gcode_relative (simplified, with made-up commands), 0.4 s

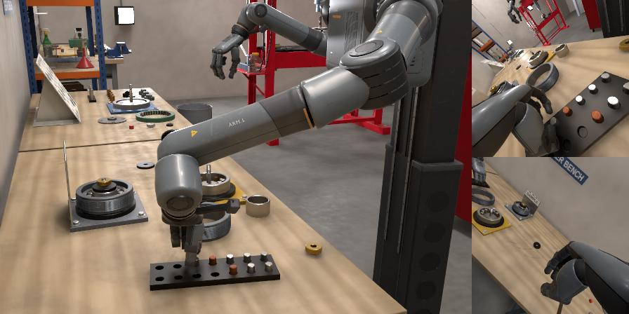R 357 -467 267, 0 -1 -100, 95 33 0, 17, tips 17 30 124, 25 63 125, 6 63 125, -13 40 67. L 530 328 25, 0 -1 -100, 7 100 -1, 10, tips 17 -28 107, 26 -64 109, 6 -44 75, -13 -41 67. Camera 574 1158 492, -15 -94 -30, -99 15 0

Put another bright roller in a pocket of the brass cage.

T2 G91 G1 X0.4 Y0.1 Z-3.9 A0.0 B0.0 C0.0 S7.7
T2 M100 (thumb) 0.9 -2.1 0.0
T2 M100 (index) 0.2 1.6 0.1
